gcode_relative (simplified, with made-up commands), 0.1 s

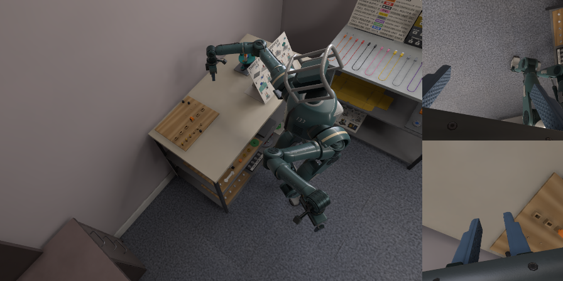R 359 -634 180, 11 7 -99, 21 97 9, 31. L 314 475 379, 0 0 -100, 0 -100 0, 110. Base. Camera 632 667 1548, -5 -52 -85, -93 34 -15

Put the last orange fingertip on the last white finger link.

T1 G91 G1 X22.5 Y14.8 Z-6.6 A-0.4 B-1.2 C3.9 S30.9
